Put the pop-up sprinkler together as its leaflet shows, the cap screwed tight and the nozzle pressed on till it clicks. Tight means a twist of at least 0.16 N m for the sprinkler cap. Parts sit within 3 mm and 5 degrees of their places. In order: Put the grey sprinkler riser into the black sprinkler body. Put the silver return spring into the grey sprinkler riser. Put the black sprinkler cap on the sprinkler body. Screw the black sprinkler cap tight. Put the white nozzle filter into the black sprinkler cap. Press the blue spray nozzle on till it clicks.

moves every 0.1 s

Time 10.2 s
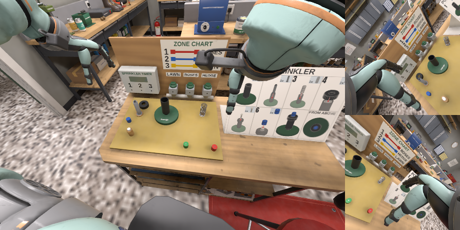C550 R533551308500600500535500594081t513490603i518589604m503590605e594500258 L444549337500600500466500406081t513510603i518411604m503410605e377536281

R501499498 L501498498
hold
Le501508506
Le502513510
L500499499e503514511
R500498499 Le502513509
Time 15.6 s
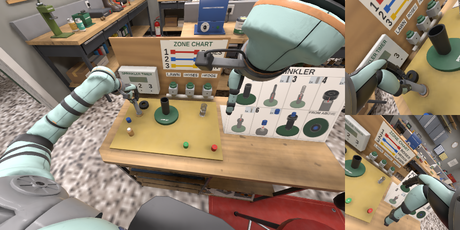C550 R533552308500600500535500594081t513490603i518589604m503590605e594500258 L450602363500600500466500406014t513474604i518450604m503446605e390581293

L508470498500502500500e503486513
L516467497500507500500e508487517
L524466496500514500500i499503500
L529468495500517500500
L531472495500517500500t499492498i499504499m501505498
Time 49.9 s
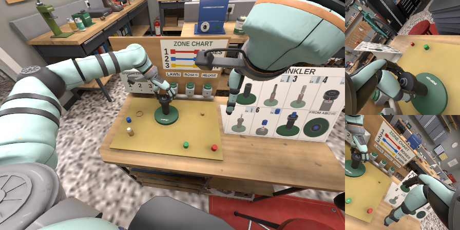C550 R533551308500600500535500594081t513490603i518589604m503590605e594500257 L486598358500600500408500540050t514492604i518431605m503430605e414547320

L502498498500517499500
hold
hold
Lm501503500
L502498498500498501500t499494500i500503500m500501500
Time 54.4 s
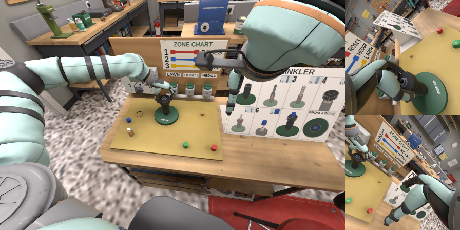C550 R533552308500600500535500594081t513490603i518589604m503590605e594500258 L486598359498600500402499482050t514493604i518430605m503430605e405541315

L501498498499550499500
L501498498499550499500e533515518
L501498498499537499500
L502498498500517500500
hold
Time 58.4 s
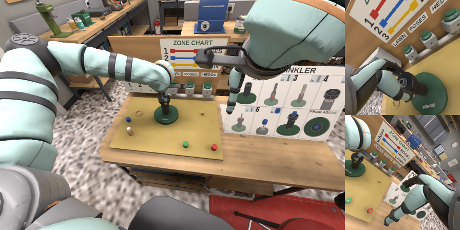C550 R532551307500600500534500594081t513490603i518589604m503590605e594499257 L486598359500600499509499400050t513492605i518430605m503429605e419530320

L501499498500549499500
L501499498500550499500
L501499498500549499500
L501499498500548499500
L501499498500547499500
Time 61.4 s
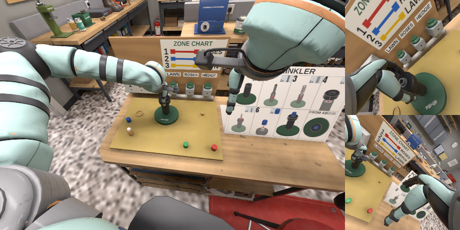C550 R532551308500600500535500594081t513490603i518589604m503590605e594499257 L486599359501600499503499400057t513496604i517426605m503426605e417530320

L500498500501450502500e549487513
L500497500501451502500
L500496499501467502500
L500497499501487502500
hold
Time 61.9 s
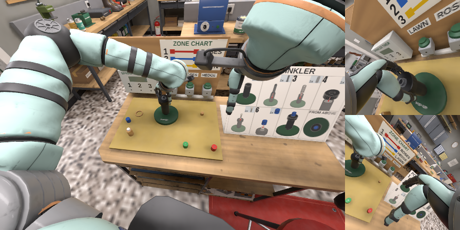C550 R532551307500600500535500594081t513490603i518589604m503590605e593499257 L486598359501600500564499423057t513496604i517426605m503426605e435524323

hold
hold
L500498499
L500498499500501500500t500495500i500506500m500505500
hold
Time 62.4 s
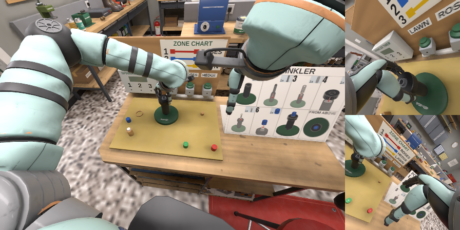C550 R532551307500600500534500594081t513490603i518589604m503590605e594499257 L486598359500600500564500423055t513495604i517427605m503427605e435524323

L500498498500502500500t500495500i500506500m500505500
L500498498500503500500t500499500i500501500m501500500
L500498499500506500500t500494500i500504500m500501500
L500498499500512500500t499490500i500506500m500503500
L501498498500521500500t499488500i500508500
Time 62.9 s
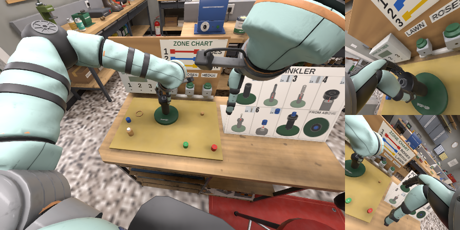C550 R532551307500600500534500594081t513490603i518589604m503590605e594499257 L486598359500600500555500417051t514493605i518430605m503430605e432525323

L501498498500534499500
L500499498500544499500t499489499m501505499
L500499498500548499500t500489499
L500499498500548499500i500508499
L500499498500548500500e470505486
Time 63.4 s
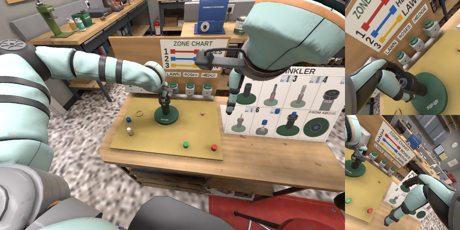C550 R532551307500600500534500594081t513490603i518589604m503590605e594499257 L487598359500600500479500402050t513493605i518431605m504430605e413532318

L501499498500548500500
L501499498499547499500
L500498498499546499500
L500498498500545499500
L500498498500546499500t501488499m500504500
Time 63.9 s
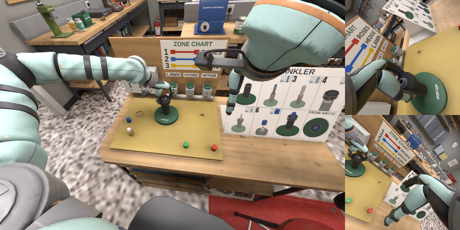C550 R533551308500600500534500594081t513490603i518589604m503590605e594500257 L487599358498600500415499447050t513493605i518431605m504430605e405534314

L500498498499547499500
L500498498499548499500
L501498498499548499500
L501498498499543499500
L501498498499526499500
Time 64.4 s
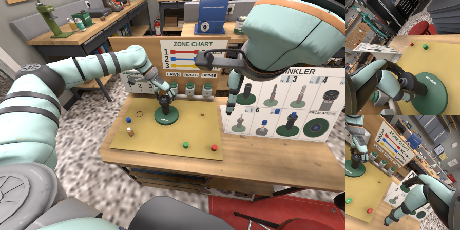C550 R533551308500600500535500594081t513490603i518589604m503590605e594500257 L486599358500600500408500540050t514493605i518431605m503430605e414545320

L502498498499509500500
hold
hold
L502498498500498500500t499491500i500505500m500502500
L502498498500496500500t500498500i500501500m500501500
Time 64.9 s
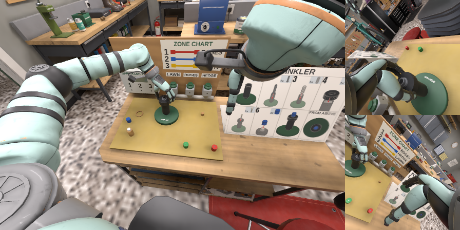C550 R533551308500600500534500594081t513490603i518589604m503590605e594500257 L486599358500600500411500546050t514493605i518431605m504431606e415546321

L501498498500492500500t500501500i500499500m500499500
L501498498500486500500i500498500m500498500e493494497
L501498499500471501500t501501500i500497500m500497500
L501498499500456501500t501501500i500497500m500497500
L501498499500450500500t501502500i500497500m500497500
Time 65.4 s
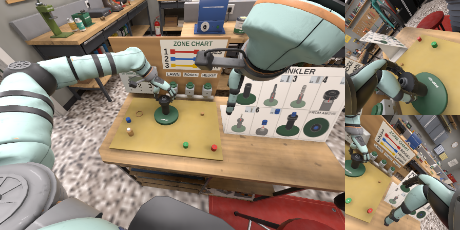C550 R532551307500600500534500594081t513490603i518589604m503590605e594499257 L486599358499600500400499503056t514496604i518429605m504428606e408541317

L501498499501449500500t500501500i500497500
L501498499501452500500t499499500
L502498499500454499500
L501498500501453500500t499499500
L501498501501450500500e519493510
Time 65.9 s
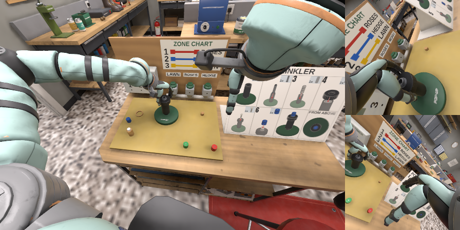C550 R533551308500600500534500594081t513490603i518589604m503590605e594500258 L486599359499600498437498422058t514496604i518426605m504426606e407531315

L501497501501448500500
L500497500502447501500
L500498500502447502500e543491517
L500498500501447502500
L500497500500448502500
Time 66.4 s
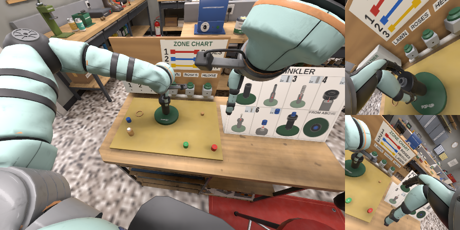C550 R532551308500600500535500594081t513490603i518589604m503590605e594500258 L486599359501600499531499405058t513496604i518426605m504426606e425527322

L499497500500448502500
L499497499501461502500
L500496498501483502500
L500497498501496501500
hold
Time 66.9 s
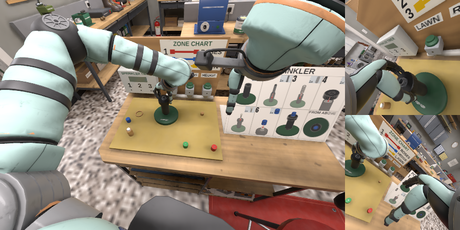C550 R532551307500600500535500594081t513490603i518589604m503590605e593499257 L486599359500600500577500436058t513496604i518426605m504426606e440522323

Lt499499500i500501500m500501500
L500499500500501500500t499494500i500506500m500505500
L500499499500502500500
L500498499500503500500t500495500i500506500m500505500
L500498499500503500500i499503500m500501499
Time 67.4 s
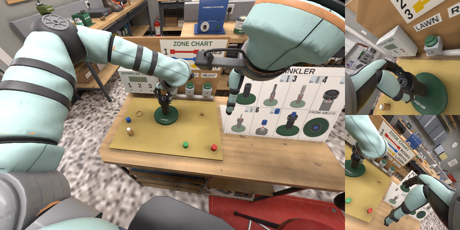C550 R532551307500600500534500594081t513490603i518589604m503590605e594499257 L486599359500600500575500434052t513494604i518430605m503429606e439523323

L500498498500503500500t500488500i499507500m500504499
L500498498500504500500t501480498i499512499m500506499
L500498499500507500500t500478497i500513499m500507499
L500498499500511500500t500478497i500514498m500508499
L500498499500522500500
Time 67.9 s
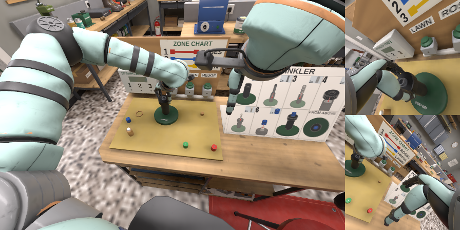C550 R532551307500600500534500594081t513490603i518589604m503590605e594499257 L486599359500600500566500425049t513492605i518431605m503430605e436523323

L500499499500535500500
L500499498500542500500e463510495
L501499498500544500500
L501499498500544499500
L500499498500544499500
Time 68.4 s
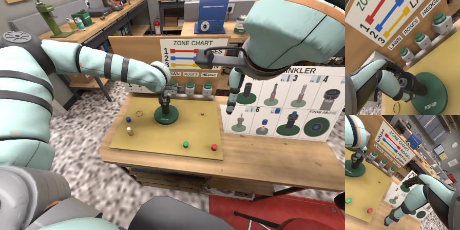C550 R532551307500600500534500594081t513490603i518589604m503590605e594499257 L487598359499600500505500400049t512492605i518431605m503430605e417529319

L500499498500545499500
L501499498500545499500
L500499498499544500500e485502492
L500499498499544500500
L501499498500537498500
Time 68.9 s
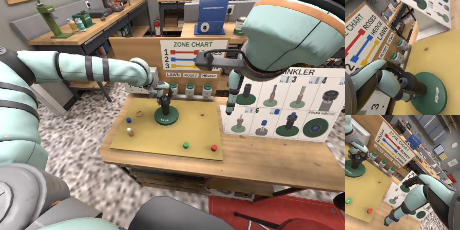C550 R533552308500600500535500594081t513490603i518589604m503590605e594500258 L487600359498600500422498437049t513492605i518431605m503430605e406532314

L501499499500525498500
L501499498500519499500
L502500498500517500500t496478497m502507499
L502501498500514500500
L501500498500510500500
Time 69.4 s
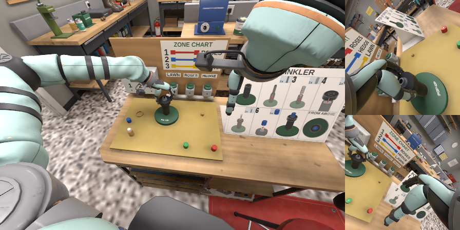C550 R533552308500600500535500594081t513490603i518589604m503590605e594500258 L487600359500600501405500469048t516492605i517432605m503431605e405536315

L501500498499507500500t494478497m501506499
L501501498500506500500
L501501498500506500500t493478497
L501501498500506500500
L501501498500507500500
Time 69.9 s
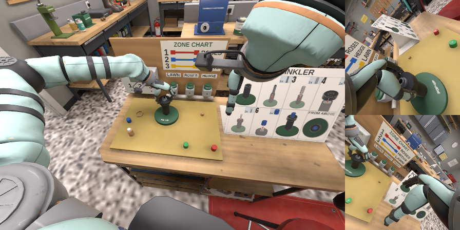C550 R533552308500600500535500594081t513490603i518589604m503590605e594500258 L487600359500600500402500480048t516492605i517432605m503431605e406538316

L501501499500507500500t492478496
L501501499500506500500
L501501499500506500500
L501501499500507500500t490478496e504503503
L501501499500507500500
